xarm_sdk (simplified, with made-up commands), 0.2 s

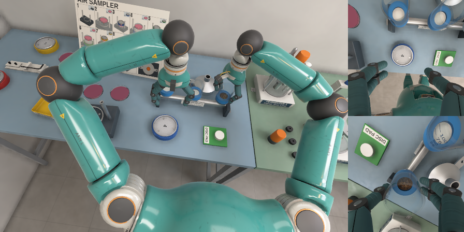R 541 -69 115, 0 -1 -100, 81 58 0, 60, tips 0 -41 146, 12 36 147, -12 36 147. L 416 142 188, 0 0 -100, 0 -100 0, 77, tips 0 48 145, 12 -47 146, -12 -47 146. Base. Camera 73 134 658, 52 -1 -86, 10 -99 7
right.set_servo_cartesian([540.6, -69.1, 114.8, -179.7, 0.3, 125.7])
right.set_gripper_position(406)
right.move_thumb(0.0, -41.3, 145.6)
right.move_index(11.5, 36.5, 146.5)
right.move_middle(-11.5, 35.5, 146.7)
left.set_servo_cartesian([416.1, 142.2, 187.7, -179.8, 0.3, 0.0])
left.set_gripper_position(522)
left.move_thumb(0.0, 47.8, 145.2)
left.move_index(11.5, -46.7, 146.5)
left.move_middle(-11.5, -46.7, 146.5)
base.move(0.0, 0.0, 0.0)

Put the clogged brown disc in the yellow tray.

right.set_servo_cartesian([540.8, -69.3, 114.6, -180.1, 0.6, 101.2])
right.set_gripper_position(427)
right.move_thumb(0.0, -40.4, 145.5)
right.move_index(11.5, 38.9, 146.5)
right.move_middle(-11.5, 39.6, 146.7)
left.set_gripper_position(524)
left.move_thumb(0.0, 47.9, 145.1)
left.move_index(11.5, -47.1, 146.5)
left.move_middle(-11.5, -47.1, 146.5)
